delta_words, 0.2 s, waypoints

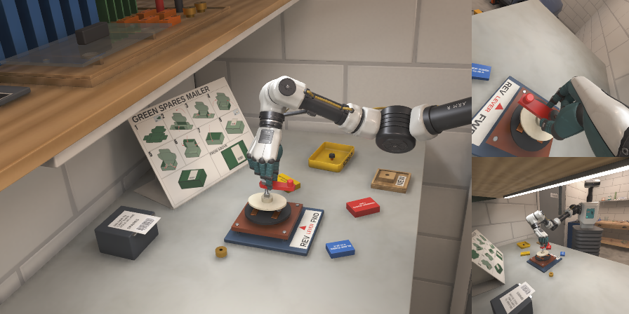R 43 619 1076, 0 100 0, -37 0 -93, 12, tips 15 27 124, 15 64 126, 7 45 62, -10 43 56, -22 42 51. Base. Camera 1620, -4 45 89, 100 8 0

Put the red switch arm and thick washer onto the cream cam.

R right 1 near 2 tipnear 1 ccw 1 close 12t503524492i504476491m500500500r500500500l500500500 B500500500
